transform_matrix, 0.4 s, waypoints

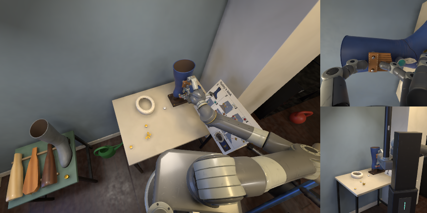R 642 38 280, 91 42 -4, -4 -2 -100, 29, tips 0 -27 158, 30 123 159, 0 25 161, -30 121 161. Base. Head 5 59. Camera 8 162 1005, 51 5 -86, 9 -100 0
matrix: 0.423 -0.035 0.905 0.642 -0.906 -0.015 0.423 0.038 -0.001 -0.999 -0.038 0.280; gripper: 0.029; thumb: 0.000 -0.027 0.158; index: 0.030 0.123 0.159; middle: 0.000 0.025 0.161; ring: -0.030 0.121 0.161
base: 0.000 0.000 0.000
head: 0.087 1.028

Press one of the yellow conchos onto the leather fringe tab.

matrix: 0.423 -0.035 0.906 0.636 -0.906 -0.015 0.423 0.035 -0.001 -0.999 -0.038 0.280; thumb: 0.000 -0.028 0.158; index: 0.030 0.124 0.158; middle: 0.000 0.025 0.160; ring: -0.030 0.123 0.158
